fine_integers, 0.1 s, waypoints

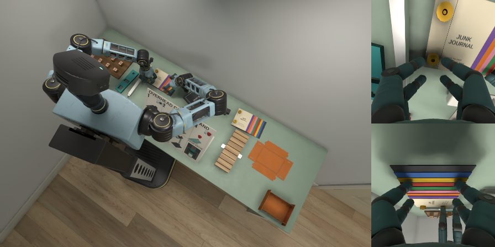R 454 -74 790, 13 56 -82, -98 21 0, 69, tips 18 -43 131, 19 43 131, -19 44 131, -19 -44 131. L 430 63 800, -8 0 -100, -2 -100 0, 26, tips 19 21 131, 19 -21 131, -19 -21 131, -19 21 131. Base. Camera -109 -419 2009, 27 12 -95, 35 -94 -2
45365,-7361,79026,-16400,20328,5179,6941,1814,-4251,13140,1857,4310,13050,-1857,4447,13149,-1857,-4445,13123,42989,6295,79976,-31379,248,1291,2621,1858,2108,13137,1857,-2133,13122,-1857,-2057,13135,-1857,2090,13140,0,0,0

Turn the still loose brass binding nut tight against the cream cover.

45278,-7369,78411,-16399,20430,5100,7310,1901,-4466,13163,1857,4498,13091,-1857,4486,13147,-1857,-4386,13116,43046,5823,79879,-31276,-3482,1308,2657,1858,2199,13154,1857,-2149,13102,-1857,-2090,13143,-1857,2148,13182,-17,28,2
